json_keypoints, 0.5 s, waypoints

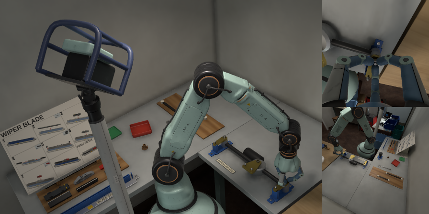R -221 -402 56, 0 -1 -100, -100 -3 0, 8, tips 0 -12 132, 11 6 132, -10 5 131. Base. Camera -1026 301 1227, 77 -24 -59, -39 -91 -13
{"arm": {"points": [-221.0, -400.8, 175.8, -207.3, -401.5, 55.8, -235.2, -402.3, 55.9], "thumb": [0.0, -12.3, 131.5], "index": [10.6, 5.7, 131.6], "middle": [-10.2, 5.4, 131.3]}, "base": [0.0, 0.0, 0.000]}

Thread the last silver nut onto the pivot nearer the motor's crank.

{"arm": {"points": [-220.3, -401.4, 174.7, -215.5, -411.1, 54.8, -225.1, -393.5, 54.6], "thumb": [0.0, -6.7, 127.9], "index": [2.0, 1.3, 126.0], "middle": [-1.2, 0.4, 124.8]}, "base": [-0.1, -0.1, 0.000]}
